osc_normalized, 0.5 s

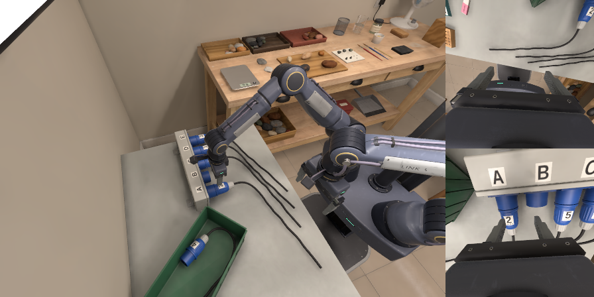R 554 -339 114, 0 0 -100, -13 -99 0, 62. L 375 -43 315, 0 0 -100, 0 -100 0, 110. Camera 765 100 906, -30 -55 -78, -89 45 2

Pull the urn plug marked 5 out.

[-0.138, -0.601, -0.042, 0.000, 0.000, 0.000, -0.13, 0.000, -0.002, 0.000, 0.000, 0.000, 0.000, -1.00]
